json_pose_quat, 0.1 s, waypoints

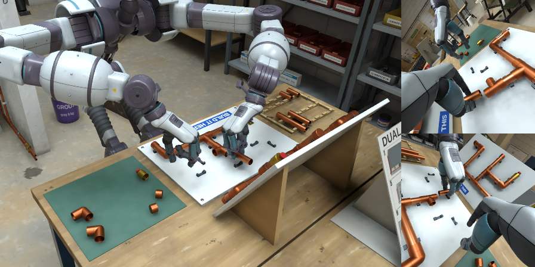R 789 -222 890, 0 1 -100, 87 50 0, 21, tips 21 29 153, 22 87 155, 9 54 93. L 841 -32 859, 18 1 -98, -6 100 0, 6, tips 21 -39 153, 24 -75 155, 9 -56 78. Base. Camera 1481 -783 1607, -61 55 -57, 65 76 4
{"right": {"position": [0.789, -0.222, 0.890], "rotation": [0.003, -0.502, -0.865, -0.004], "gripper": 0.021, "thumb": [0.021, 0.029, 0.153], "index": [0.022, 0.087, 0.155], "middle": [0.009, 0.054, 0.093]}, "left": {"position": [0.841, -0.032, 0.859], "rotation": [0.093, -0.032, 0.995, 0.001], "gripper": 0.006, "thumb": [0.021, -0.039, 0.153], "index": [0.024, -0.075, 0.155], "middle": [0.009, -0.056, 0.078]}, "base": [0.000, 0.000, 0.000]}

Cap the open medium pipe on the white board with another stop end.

{"right": {"position": [0.805, -0.265, 0.889], "rotation": [0.002, -0.597, -0.802, 0.000], "gripper": 0.022, "thumb": [0.022, 0.029, 0.153]}, "left": {"position": [0.842, -0.030, 0.849], "rotation": [0.096, -0.033, 0.995, -0.002], "gripper": 0.000, "thumb": [0.024, -0.056, 0.148], "index": [0.027, -0.058, 0.150], "middle": [0.009, -0.056, 0.079]}}
